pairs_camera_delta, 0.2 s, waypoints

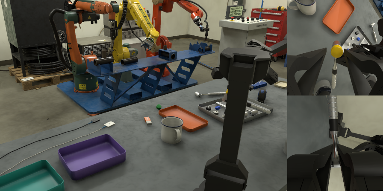R 360 11 1031, -30 65 -70, 15 -69 -71, 7. L 327 -18 998, -15 67 73, 37 -64 67, 37. Camera 582, 1 -92 -39

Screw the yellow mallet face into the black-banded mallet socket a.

R: position x=+0 y=+0 z=+0 grip=-7 | L: position x=+2 y=+1 z=+0 rotation rx=+2.8 ry=-16.8 rz=-18.5
